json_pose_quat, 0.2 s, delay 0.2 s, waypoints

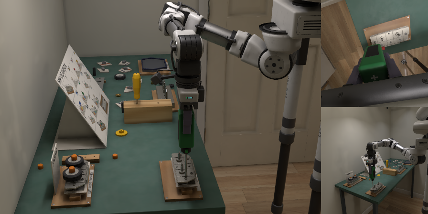R 563 229 226, 2 0 -100, -4 -100 0, 42. Base. Camera 713 1332 781, -7 -91 -41, -100 8 -1
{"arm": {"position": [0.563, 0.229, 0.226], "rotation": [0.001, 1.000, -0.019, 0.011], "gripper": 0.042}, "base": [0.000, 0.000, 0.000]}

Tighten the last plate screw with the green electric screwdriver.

{"arm": {"position": [0.564, 0.229, 0.221], "rotation": [0.001, 1.000, -0.023, 0.016], "gripper": 0.032}}
